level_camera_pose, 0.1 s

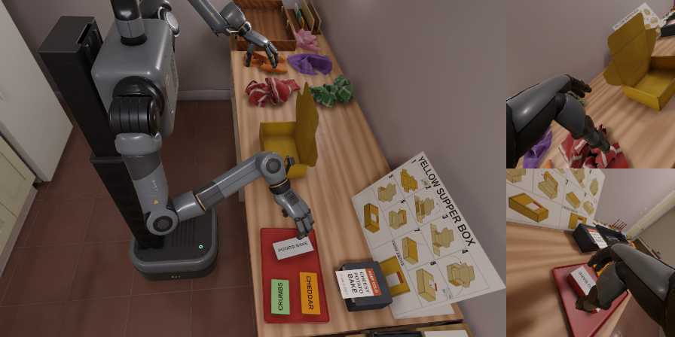R 187 825 450, 9 99 -11, 66 -14 -74, 70, tips 16 3 124, 27 89 125, 6 90 125, -16 90 121. L 76 686 1116, 18 97 -19, -94 22 25, 96, tips 17 12 122, 29 -106 123, 6 -107 125, -18 -107 121. Base. Camera 1743, 5 78 62, 100 -6 0
R547706363509599489566486426070t500500500i500500500m500500500r500500500 L519671529518597481406522525096t500500500i500500500m500500500r500500500 B500500500

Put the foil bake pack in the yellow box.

R547706358506600492553490416070 Li500500501
